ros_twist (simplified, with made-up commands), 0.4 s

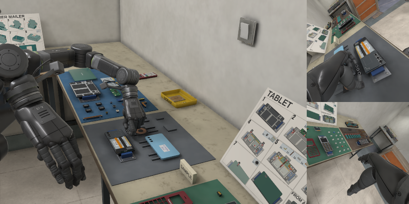R 431 -324 253, 0 0 -100, 88 -48 -1, 96, tips 15 -12 123, 21 106 124, 4 106 125, -13 107 122, -28 104 102. L 469 224 17, -9 -4 -99, -50 87 1, 22, tips 16 -21 106, 17 -72 108, 6 -45 65, -10 -41 58, -22 -41 52. Base. Camera 675 -837 647, -10 90 -42, 99 11 2

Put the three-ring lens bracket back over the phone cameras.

right_twist: {linear: {x: 0.000, y: 0.000, z: 0.000}, angular: {x: 0.00, y: 0.00, z: 0.00}}
right_gripper: {position: 0.096}
right_thumb: {thumb_x: 0.000, thumb_y: 0.000, thumb_z: 0.000}
right_index: {index_x: 0.000, index_y: 0.000, index_z: 0.000}
right_middle: {middle_x: 0.000, middle_y: 0.000, middle_z: 0.000}
right_ring: {ring_x: 0.000, ring_y: 0.000, ring_z: 0.000}
right_little: {little_x: 0.000, little_y: 0.000, little_z: 0.000}
left_twist: {linear: {x: -0.113, y: -0.061, z: 0.051}, angular: {x: 0.01, y: -0.08, z: 0.00}}
left_gripper: {position: 0.007}
left_thumb: {thumb_x: 0.000, thumb_y: 0.000, thumb_z: 0.000}
left_index: {index_x: 0.000, index_y: 0.000, index_z: 0.000}
left_middle: {middle_x: 0.000, middle_y: 0.000, middle_z: 0.000}
left_ring: {ring_x: 0.000, ring_y: 0.000, ring_z: 0.000}
left_little: {little_x: 0.000, little_y: 0.000, little_z: 0.000}
cmd_vel: {linear: {x: 0.000, y: 0.000}, angular: {z: 0.000}}
